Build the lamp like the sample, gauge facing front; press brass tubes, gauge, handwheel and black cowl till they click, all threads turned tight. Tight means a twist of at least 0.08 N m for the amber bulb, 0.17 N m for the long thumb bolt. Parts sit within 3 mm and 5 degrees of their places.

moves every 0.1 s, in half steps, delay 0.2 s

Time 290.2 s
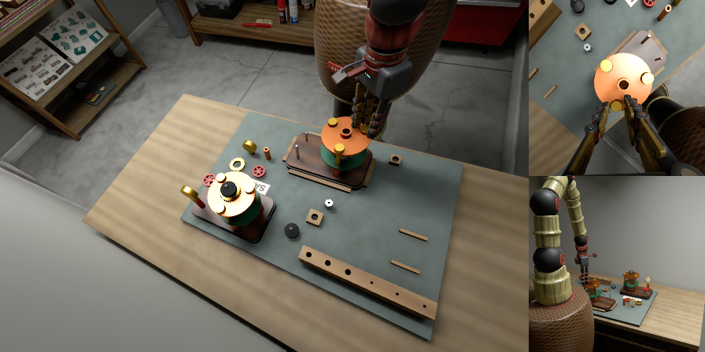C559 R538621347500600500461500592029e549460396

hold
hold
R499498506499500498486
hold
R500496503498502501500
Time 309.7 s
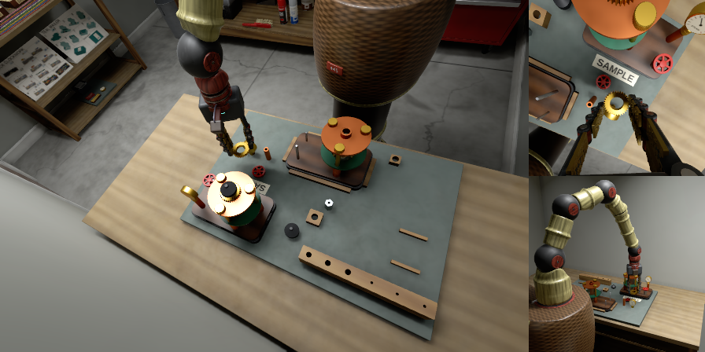C559 R460635354499600499400499493046e504479395

R595464492500486497500
R596464493500486497500
R596462493500486497500
R595462492502486496500
R595464492502486493500
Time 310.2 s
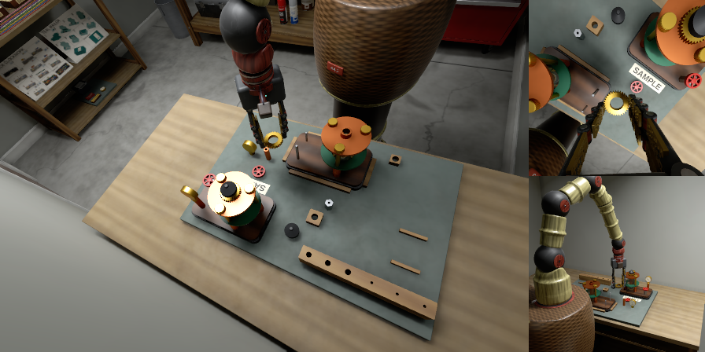C559 R485625351499600500402499479046e520468397

R595464492501484492500
R595464492501484492500
R589466494502486490500
R579474495502490490500
R564488496504492492500
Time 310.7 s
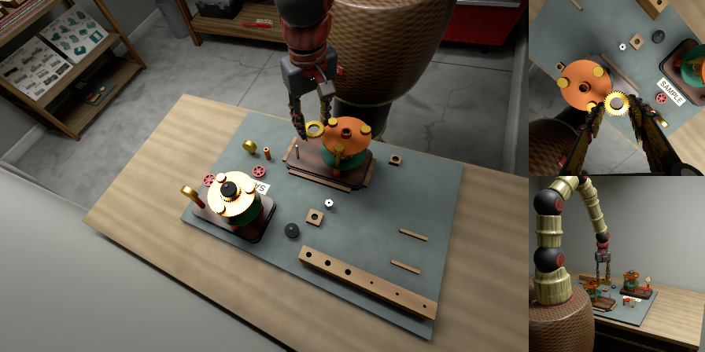C559 R510616348503600501406503466046e535460399

R550500498502494493500
R529512497501496492500
R511516501501498492500
R501512504502500496500
hold
